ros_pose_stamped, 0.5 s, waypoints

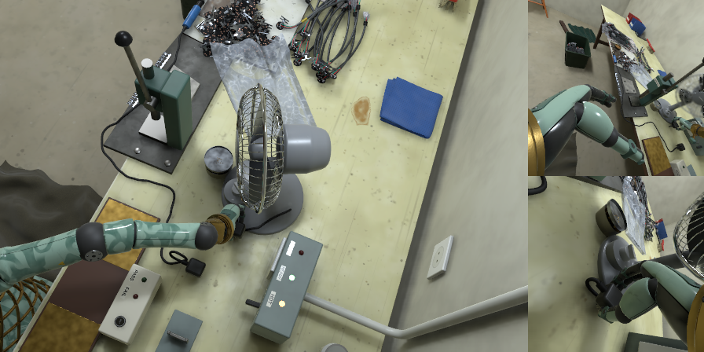R 424 -576 34, 0 -28 -96, 100 2 0, 34, tips 13 15 105, 20 61 106, 5 62 105. L 408 53 310, -20 -91 -36, -90 3 43, 81, tips 13 10 103, 18 -89 104, 3 -89 105. Camera 48 -668 1189, 42 6 -91, 37 -92 11
right_pose: {position: {x: 0.4236, y: -0.5757, z: 0.0341}, orientation: {x: 0.692, y: 0.707, z: -0.101, w: 0.102}}
right_gripper: {position: 0.0341}
right_thumb: {thumb_x: 0.0127, thumb_y: 0.0148, thumb_z: 0.1046}
right_index: {index_x: 0.0197, index_y: 0.0609, index_z: 0.1057}
right_middle: {middle_x: 0.0052, middle_y: 0.0619, middle_z: 0.1047}
left_pose: {position: {x: 0.4082, y: 0.0532, z: 0.3101}, orientation: {x: 0.655, y: -0.499, z: 0.241, w: 0.514}}
left_gripper: {position: 0.0806}
left_thumb: {thumb_x: 0.0127, thumb_y: 0.0103, thumb_z: 0.1033}
left_index: {index_x: 0.0178, index_y: -0.0890, index_z: 0.1043}
left_middle: {middle_x: 0.0034, middle_y: -0.0895, middle_z: 0.1053}

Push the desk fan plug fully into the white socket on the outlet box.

right_pose: {position: {x: 0.4060, y: -0.5770, z: 0.0702}, orientation: {x: 0.682, y: 0.695, z: -0.161, w: 0.161}}
right_gripper: {position: 0.0151}
right_thumb: {thumb_x: 0.0158, thumb_y: 0.0463, thumb_z: 0.0942}
right_index: {index_x: 0.0188, index_y: 0.0472, index_z: 0.1012}
right_middle: {middle_x: 0.0045, middle_y: 0.0459, middle_z: 0.0997}
left_pose: {position: {x: 0.4084, y: 0.0536, z: 0.3101}, orientation: {x: 0.655, y: -0.499, z: 0.241, w: 0.514}}
